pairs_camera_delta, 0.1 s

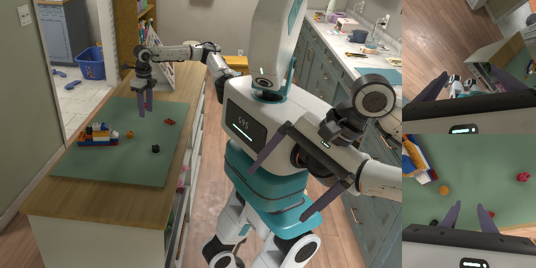R -241 -98 1394, -4 84 54, 42 -47 78, 49. L 162 119 663, -46 71 53, -72 -65 24, 128. Base. Camera 770, 4 -84 -53

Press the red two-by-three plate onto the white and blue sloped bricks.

R: position x=+43 y=-2 z=+29 rotation rx=-0.7 ry=+6.0 rz=+3.5 | L: position x=+0 y=+0 z=+0
